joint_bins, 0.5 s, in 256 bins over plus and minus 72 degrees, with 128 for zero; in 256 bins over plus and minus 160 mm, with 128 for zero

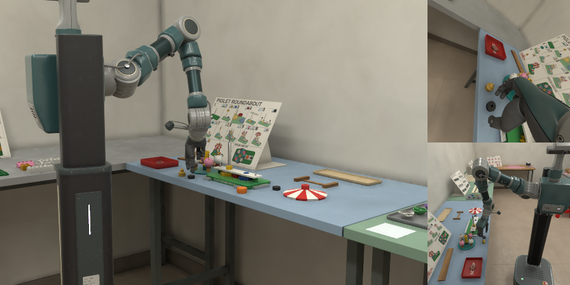R joints 140 49 112 132 118 61 4, 183 -457 42, 0 -1 -100, 96 -29 1, 47, tips 15 16 124, 23 78 126, 6 78 125, -10 40 66, -22 39 59. Torso joints 655. Base. Camera -1556 307 424, 89 -44 -15, -44 -90 0

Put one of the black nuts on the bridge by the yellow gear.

124 137 136 123 133 126 121 86 128 134 128 128 123 128 128 124 128 128 128 128 128 128 128 128 128 128 128
